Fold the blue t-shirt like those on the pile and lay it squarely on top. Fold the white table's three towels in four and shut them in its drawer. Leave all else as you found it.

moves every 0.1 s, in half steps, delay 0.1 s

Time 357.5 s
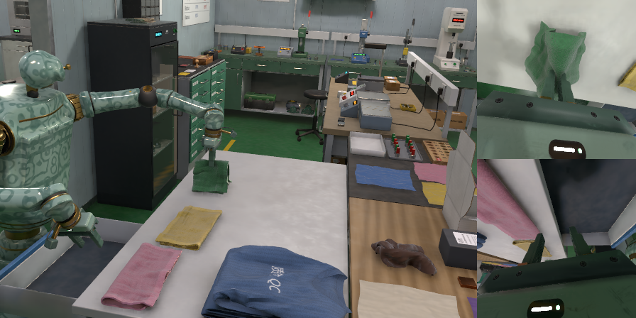C519 R402677549525585546404518520050e318623512 L481671714500600500479500402008e412605731

L483448489
L484452490
L487458490
L489468493
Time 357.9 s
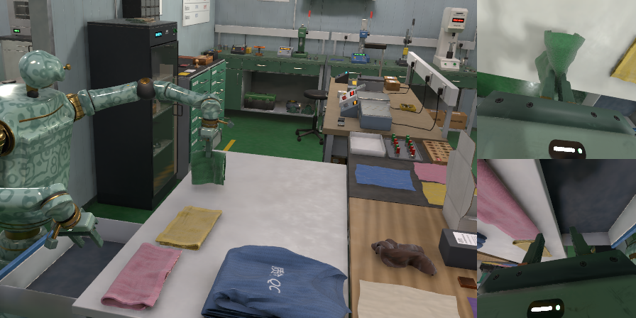C519 R402677549525585546404518520050e318623512 L478661711500600500479500402008e409598734

L493478495
L496488498
hold
hold
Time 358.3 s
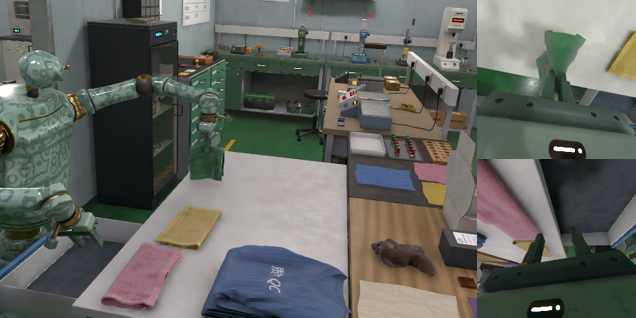C519 R402677549525585546404518520050e318623512 L477656710500600500480500402008e408595734

hold
hold
hold
hold
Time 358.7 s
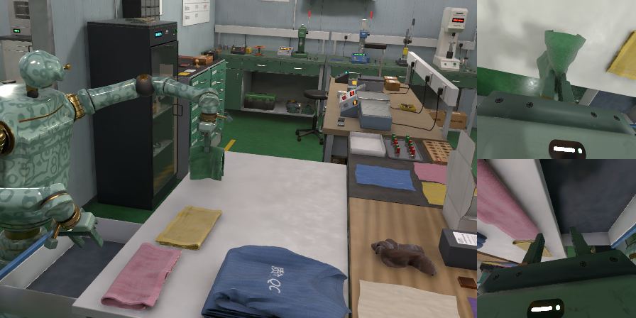C519 R402677549525585546404518520050e318623512 L477656710500600500480500402008e408595734

hold
hold
hold
hold
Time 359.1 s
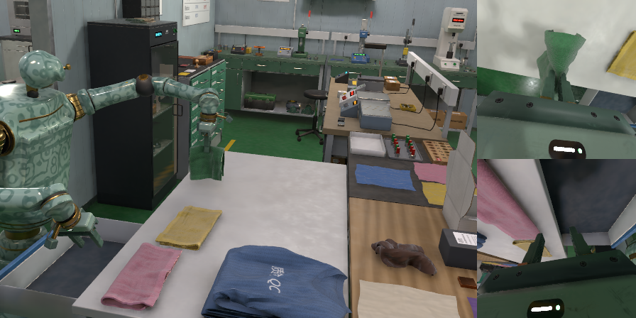C519 R402677549525585546404518520050e318623512 L477656710500600500480500402008e408595734

hold
hold
hold
hold
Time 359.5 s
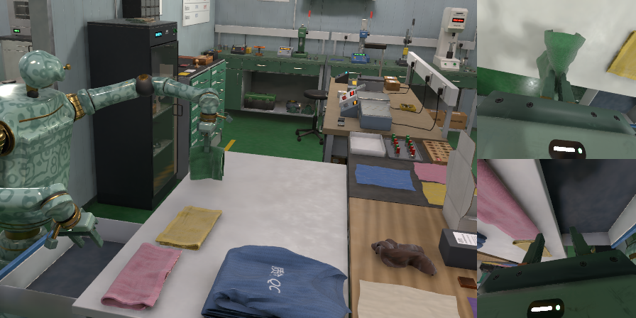C519 R402677549525585546404518520050e318623512 L477656710500600500480500402008e408595734

hold
hold
hold
hold
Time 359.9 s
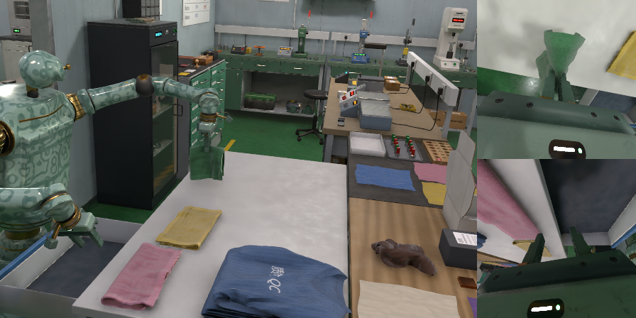C519 R402677549525585546404518520050e318623512 L477656710500600500480500402008e408595734

hold
hold
L493498495500504500500
L485498489500510500500
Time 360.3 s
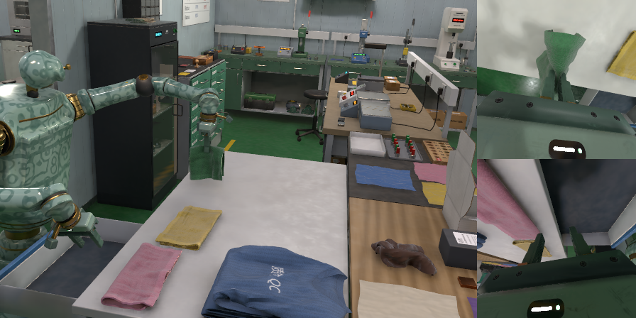C519 R402677549525585546404518520050e318623512 L477656710500600500480500402008e408595734

L478498480500514500500
L471498472500518500500
L465498464500524500500e493498519
L462498461498528501500e490498516
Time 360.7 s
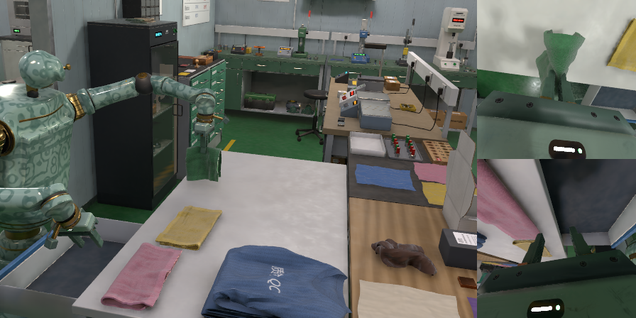C519 R402677549525585546404518520050e318623512 L473656706500600500471500404008e407594736

L459500461498528501500
L458498460500528500500
L458498460500530500500
L458498460498530501500
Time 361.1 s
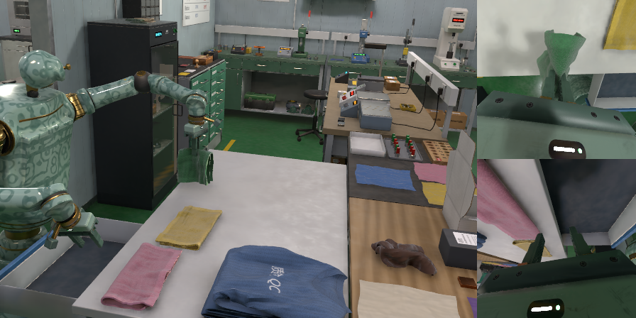C519 R402677549525585546404518520050e318623512 L464656698500600500453500412008e405593739

L458498460498528501500
L460498458500528500500
L461500457502528499500
L464500457500528497500
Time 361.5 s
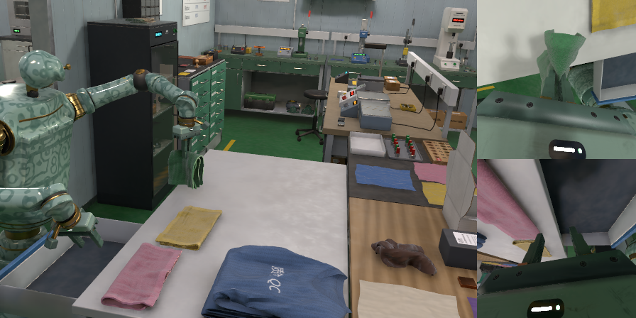C519 R402677549525585546404518520050e318623512 L456656690500600500436500423008e405591740

L467500455500528497500
L468500453500528494500
L468500453500528494500
L468500456500528494500
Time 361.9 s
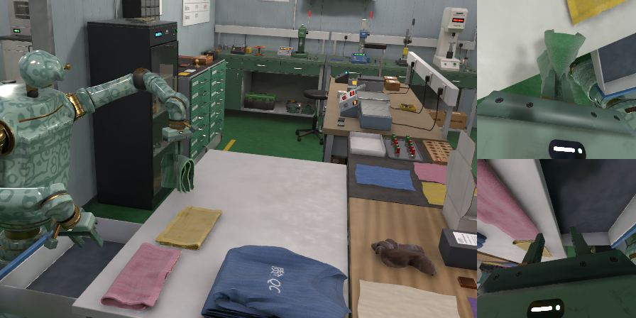C519 R402677549525585546404518520050e318623512 L449656680503600501422503437008e405590737

L470500455500528494500
L470500455502528493500
L468500453503528495500
L468498453500530494500
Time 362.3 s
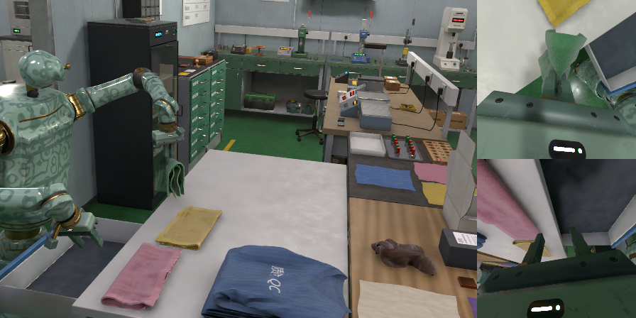C519 R402677549525585546404518520050e318623512 L443657671508600501412507454008e406589734

L468500453500530494500
L468500456502528493500
L468500453502528493500
L468500453500528494500
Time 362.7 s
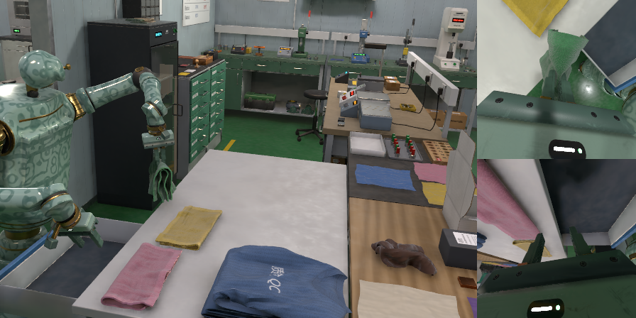C519 R402677549525585546404518520050e318623512 L436657661512599501404512473008e408587728

L468500453500528494500e503488466
L470500455500528494500
L468500453502528493500
L467500452502526493500
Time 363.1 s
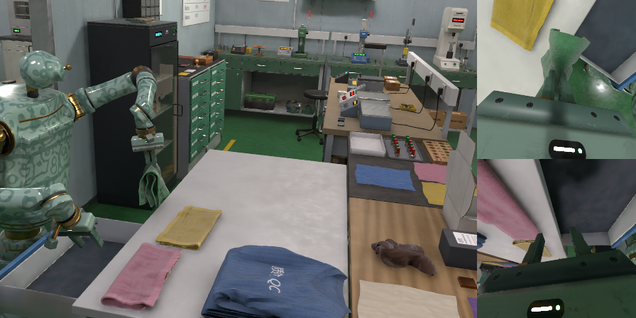C519 R402677549525585546404518520050e318624512 L430657651516599499402516492008e408585721

L465508446502524496500
L463516440500520497500
L460522437502518499500
L460524437502518499500
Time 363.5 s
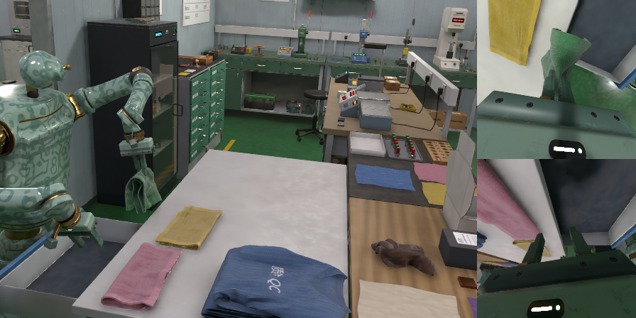C519 R402677549525585546404518520050e318624512 L423659640519598497402520509008e409585711

L465530446500516497500
L474540457499512496500
L483558477499508496500
L494570492499504496500
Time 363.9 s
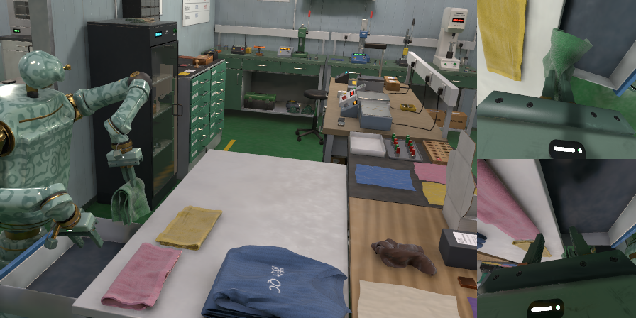C519 R402677549525585546404518520050e318624512 L415666628521598496404521519008e410588698

L498578501499502496500
L500578500498500494500
L500578500498500494500
L503576500498500494500
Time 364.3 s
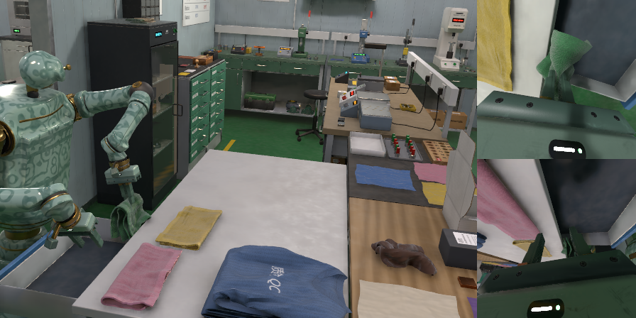C519 R402677549525585546404518520050e318624512 L415682627524597495405524520008e413597694

L508568501498502491500
L510558499498502491500
L509544498499500493500
L506530498499500496500
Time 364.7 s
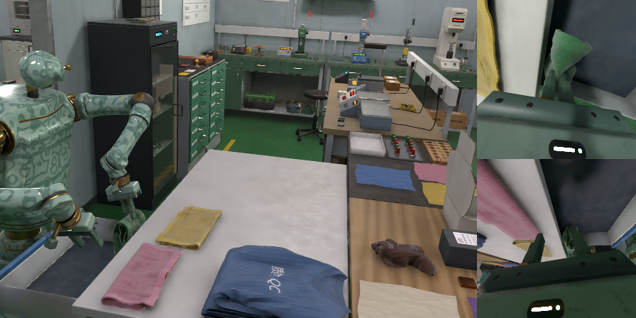C519 R402677549525585546404518520050e318624512 L416696627528596494406529520008e414606691

L502514499
hold
L498498501500502497500
hold
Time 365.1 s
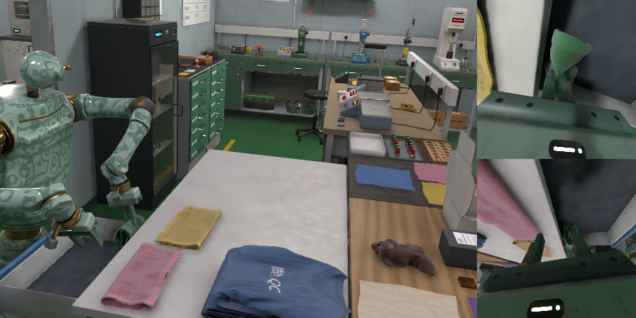C519 R402677549525585546404518520050e318624512 L417701627529595494407530520008e414609690

hold
hold
hold
hold
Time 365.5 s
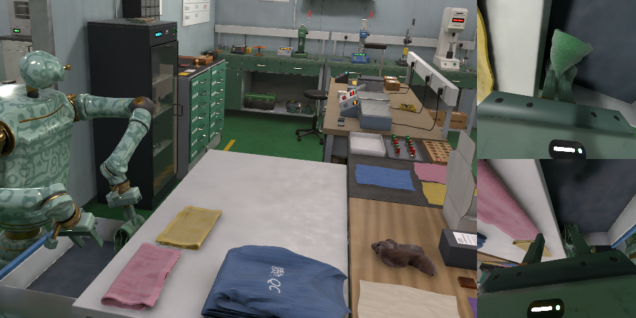C519 R402677549525585546404518520050e318624512 L417700627530595494407531520008e414609689

hold
hold
hold
hold
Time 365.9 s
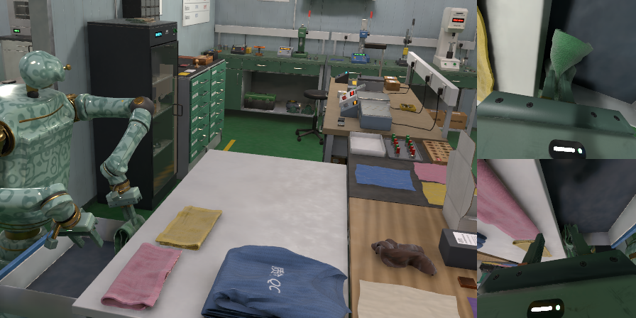C519 R402677549525585546404518520050e318624512 L417700627530595494407531520008e414609689

hold
hold
hold
hold
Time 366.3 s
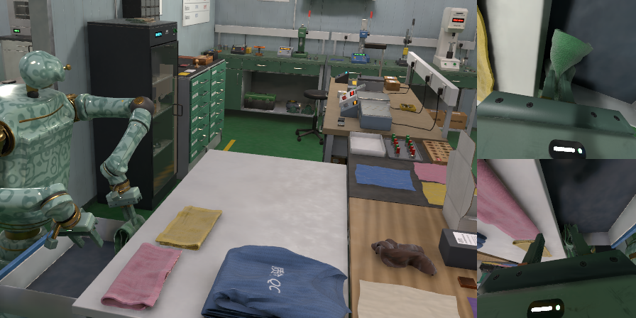C519 R402677549525585546404518520050e318624512 L417700627530595494407531520008e414609689

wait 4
L501504502
L503512500
L504518499
L502522499500500497500
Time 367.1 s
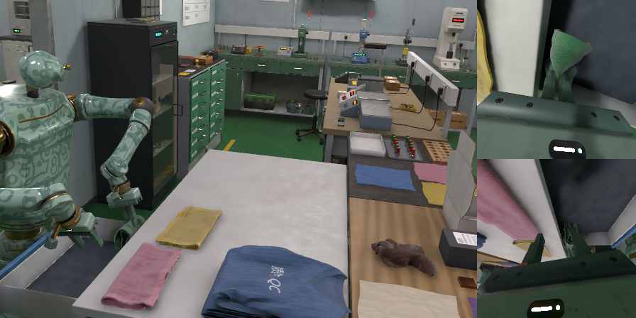C519 R402677549525585546404518520050e318624512 L417702627530595494407531520008e414611689

L491522502499500496500
L480520504498500494500
L471514506499500493500
L464508507499500493500
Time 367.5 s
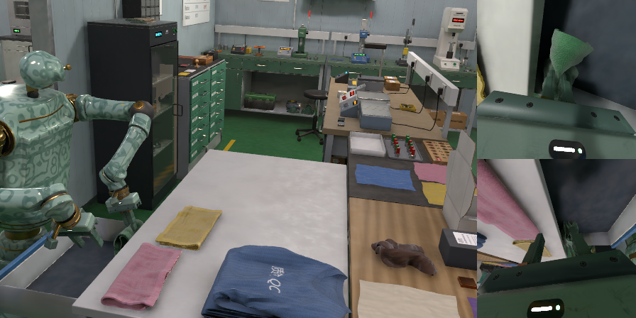C519 R402677549525585546404518520050e318624512 L416706627532595493408533520008e414613688

L462506508499500493500
L464506510498500494500
L465508508499500496500
L464510507499500496500
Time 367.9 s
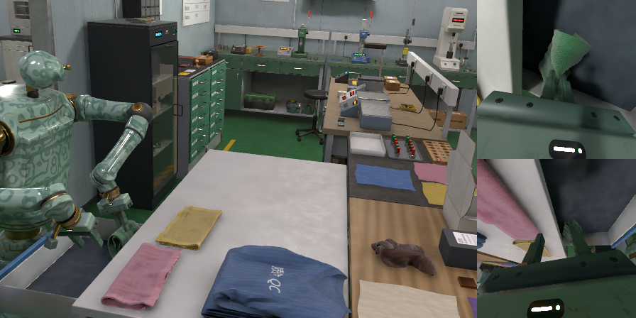C519 R402677549525585546404518520050e318624512 L409708629536593492409537519008e413614685

L465514506500500494500
L467516507
L467516507499502496500
L467514507
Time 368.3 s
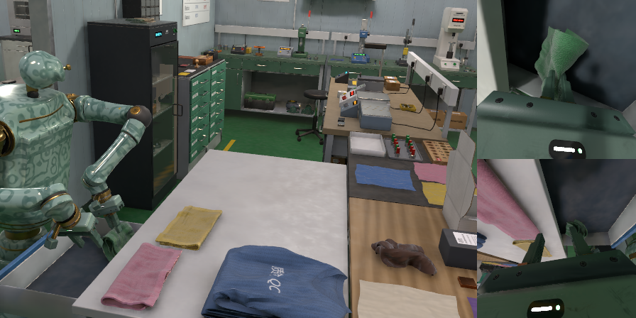C519 R402677549525585546404518520050e318624512 L401711630538592492410539519008e412616682

L467518507500500497500
L470522507
L470524507500500500500
L470522507
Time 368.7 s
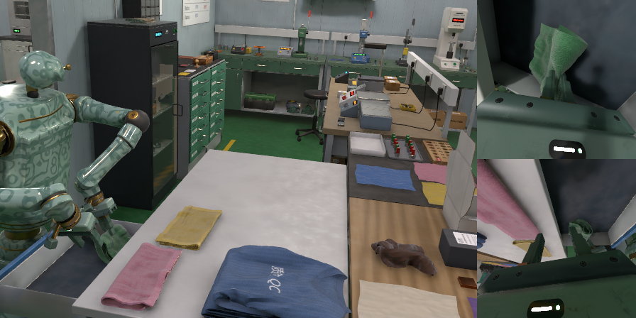C519 R402677549525585546404518520050e318624512 L395715632540591492411540519008e411620678

L471522506
L471524506501500502500
L471526506
L471526506500500503500
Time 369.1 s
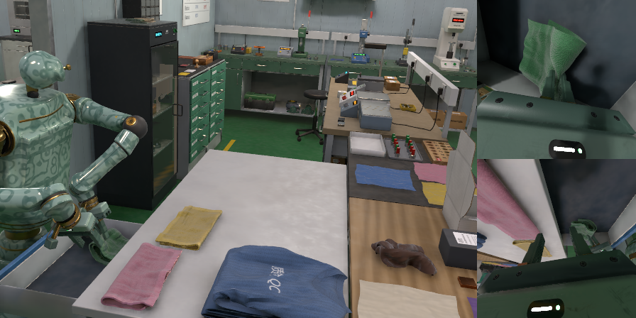C519 R402677549525585546404518520050e318624512 L389720633538592492410539519008e409625676

L471524506501500504500
L471524506501500504500
L473522505501500504500
L475520505500502506500
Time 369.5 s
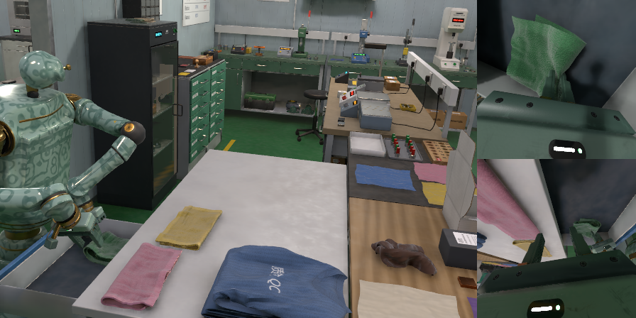C519 R402677549525585546404518520050e318624512 L383726634536593493409536519008e407630674

L480514504501502504500
L485510504501500504500
hold
hold
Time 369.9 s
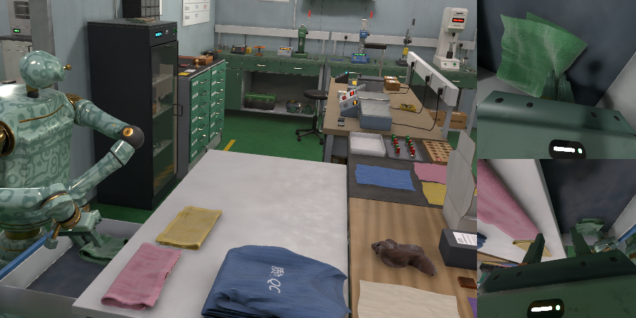C519 R402677549525585546404518520050e318624512 L379730635533594493408533520008e406634674

hold
hold
L496496501501500507500
L493492501503500513500
L493490501503500516500
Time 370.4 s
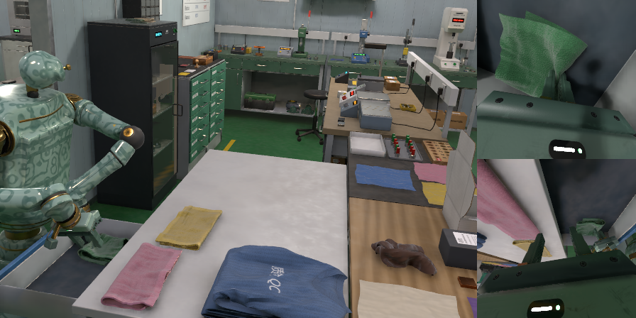C519 R402677549525585546404518520050e318624512 L378729635531595493407532519008e407634674

L493490501503500516500e509488516
L493490504503500516500
L491488502503500516500
L487488503503500516500
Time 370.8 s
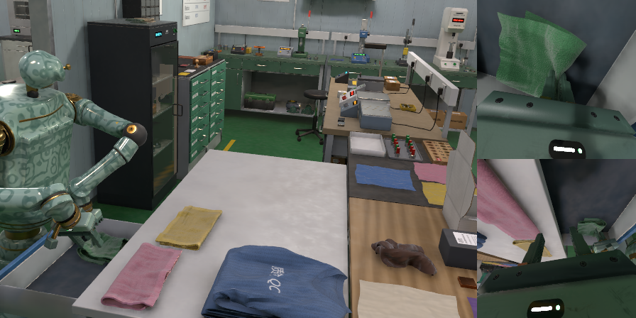C519 R402677549525585546404518520050e318623512 L377727635521598496404521520008e409632678

L485488504503502516500
L481488505503502516500
L477490507503500513500
L467494507502500512500
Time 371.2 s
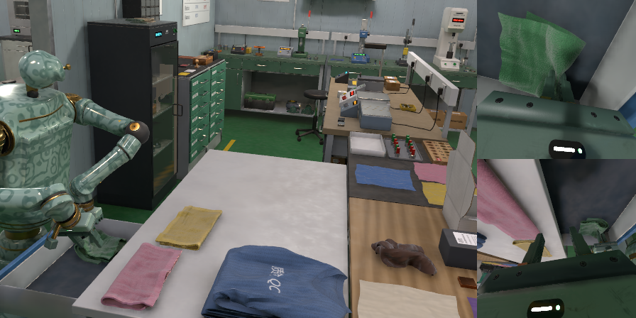C519 R402677549525585546404518520050e318623512 L374725636509600498403509521008e410631682

L461498509503500510500
L472498508
L490498503501500504500
L498500501
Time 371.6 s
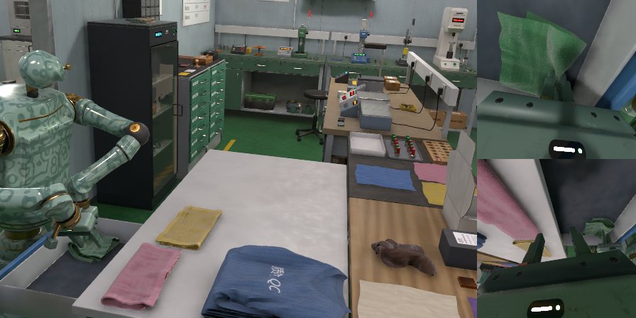C519 R402677549525585546404518520050e318623512 L368724638504600500402504521008e410633681

hold
hold
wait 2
L500498500500500500512
hold
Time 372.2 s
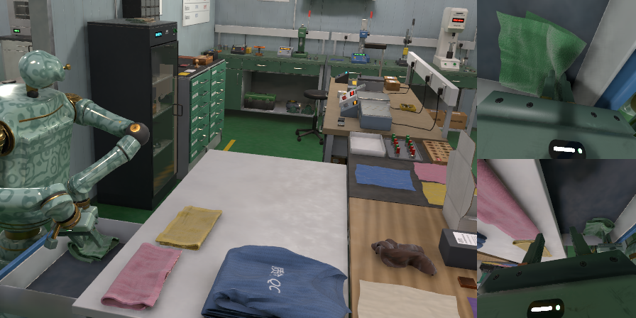C519 R402677549525585546404518520050e318623512 L368725638503600499402503521008e410633682

hold
hold
L498500501
hold
hold
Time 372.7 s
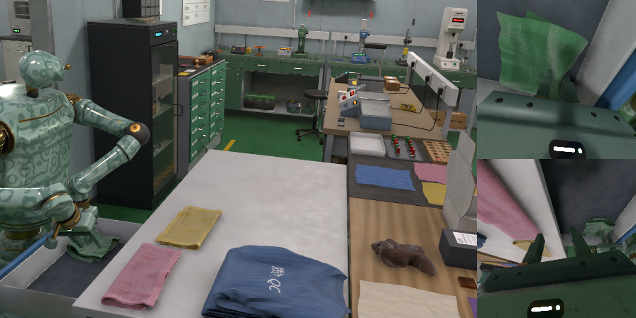C519 R402677549525585546404518520050e318623512 L368724638503600499402503521020e410633682

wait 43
L500498500500500500512
L500496500
L498490501
L496482501
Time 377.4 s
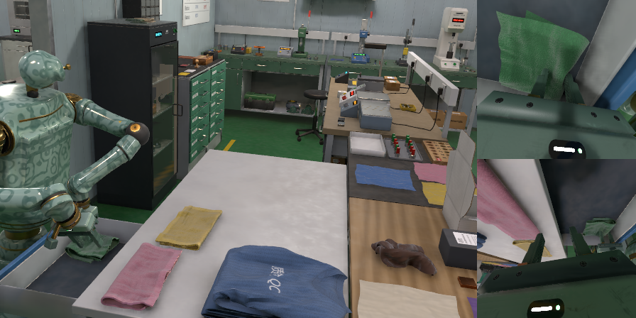C519 R402677549525585546404518520050e318623512 L368724638503600499402503521032e410632682

L493478501
L493482501
L496490501
hold
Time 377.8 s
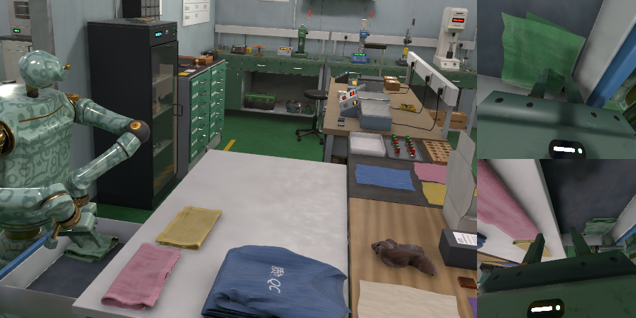C519 R402677549525585546404518520050e318623512 L367720638503600499402503521032e411630681

hold
hold
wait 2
R503498500 L508486501500500500510
R509496498 L516474500
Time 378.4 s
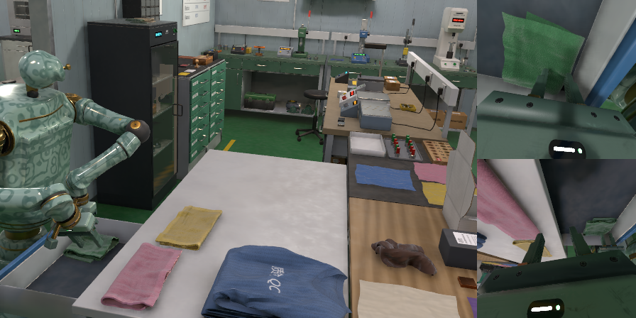C519 R402677549525585546404518520050e318624512 L367720638503600500402503521033e411629682

R512494498 L520468499500500500492
R513494497500502500500 L520466499500500500493
R519496497498514504500 L525460505
R526496497498526510503 L532456510
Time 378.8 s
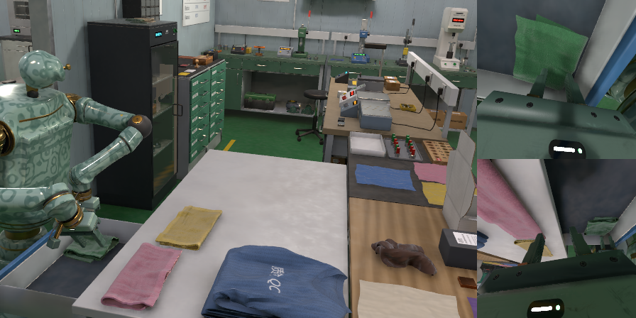C519 R404677548525585546404518521050e320624512 L370714638503600499402503521035e412625684

R530496495498532513500 L536454514
R530496495495532512503 L536452514500500500503
R529496494495532512500 L534452513
R529496494496532511500 L536452512
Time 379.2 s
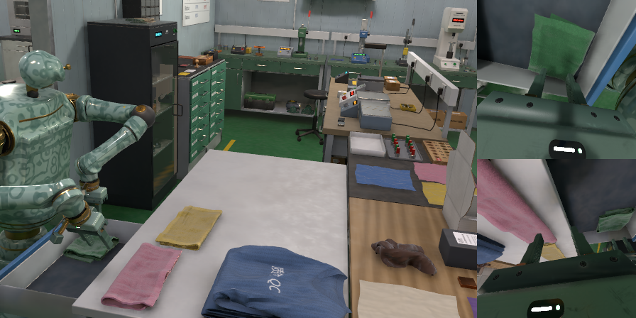C519 R410676547527588539409511540054e325624512 L377705640503600499402503521038e414616691

R529496494496532511500 L537452513
R530496495496532511500 L537454516500498500503
R530498495498532513500 L538456526500492500500
R530502495496532514503 L539458537500484500500
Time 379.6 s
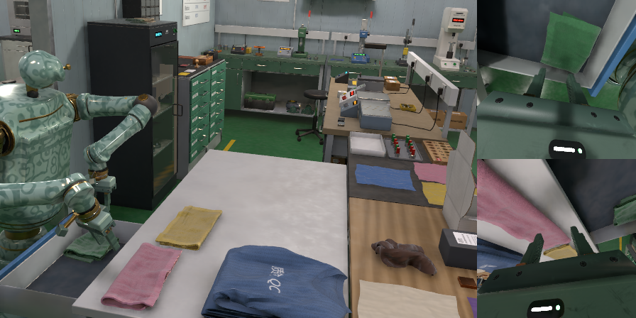C519 R417675546527591530420505560054e331624514 L385695643503600499402503520041e415608700

R529504497495532512500 L540460545500478500500
R530504498496532511500 L540460545500478500504
R529504497496534511500 L540460545502478499500
R530504495496534511500 L540460545502478499500
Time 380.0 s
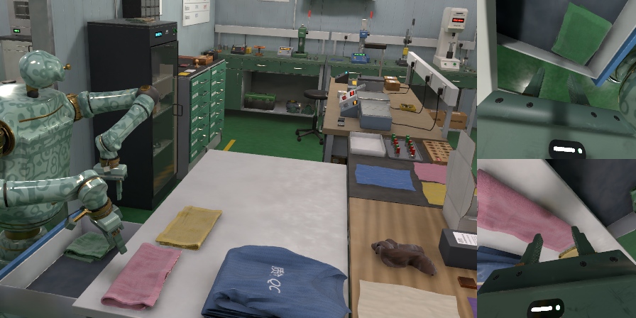C519 R423676545525594522436499577057e339624516 L394686651503600499400503507045e415602714

R530504495496532511500 L541462546501478502500
R530504498496532511503 L541462546501480502503
R530502498495532512500 L540460545500480500500
R529504497496532514500 L540460545500478500500
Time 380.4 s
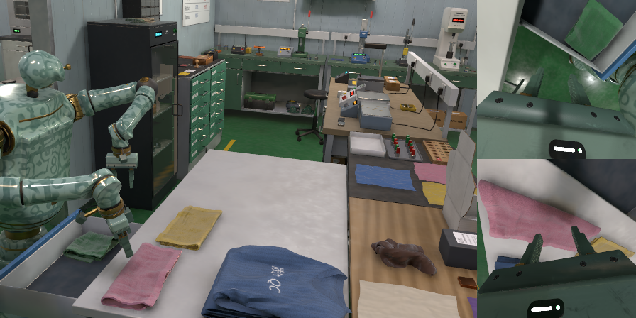C519 R430677544521597514456497590059e348624520 L402678660503600500400503491048e411597727

R529502497498532513500 L540460545500478500500
R527504498496532511500 L540462545502478499504
R524508498496530511500 L537468547502478499500e472480544
R519512497496528511500 L535476551501478502503
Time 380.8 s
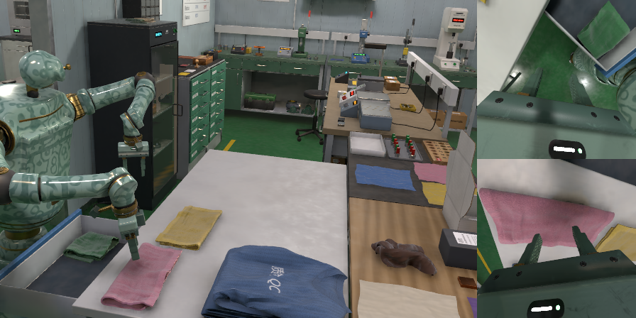C519 R436678543514599508479496598060e357622525 L411669670503600500403503476052e406593739

R516514497496526508500 L535480554500478500500
R517514499496526508500 L535482554500480500500
R516514500498526510500 L534482553500480500500
R516514500496526511500 L534482553501478502505
